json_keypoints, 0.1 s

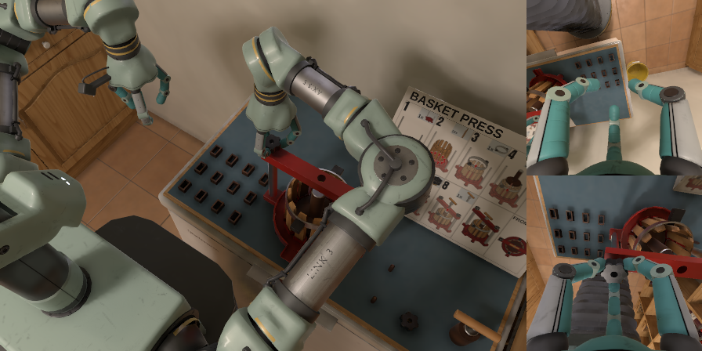R 477 -20 275, 0 0 -100, -41 -91 0, 26, tips 0 -21 145, 18 11 145, -18 10 146. L 376 218 341, -1 0 -100, -28 96 0, 47, tips 0 32 146, 28 -16 147, -28 -16 147. Base. Camera 46 -311 990, 42 31 -85, 56 -83 -3
{"right": {"points": [476.9, -20.3, 395.0, 486.8, 1.0, 275.1, 467.9, -41.1, 275.0], "thumb": [0.0, -21.1, 145.4], "index": [18.2, 10.9, 145.5], "middle": [-18.2, 10.3, 145.8]}, "left": {"points": [376.4, 217.6, 461.4, 366.3, 250.0, 341.4, 385.2, 185.2, 341.3], "thumb": [0.0, 31.7, 146.5], "index": [27.6, -15.9, 146.5], "middle": [-27.5, -15.7, 146.7]}, "base": [0.0, 0.0, 0.000]}

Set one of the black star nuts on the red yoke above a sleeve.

{"right": {"points": [476.7, -20.3, 389.9, 483.5, -5.8, 269.9, 470.7, -34.3, 269.8], "thumb": [0.0, -2.1, 135.6], "index": [-5.7, -2.7, 131.0], "middle": [6.5, -3.8, 130.0]}, "left": {"points": [376.1, 217.5, 461.5, 366.0, 250.1, 341.5, 385.1, 184.9, 341.4], "thumb": [0.0, 32.2, 147.1], "index": [27.5, -16.5, 146.7], "middle": [-27.9, -15.8, 146.8]}}
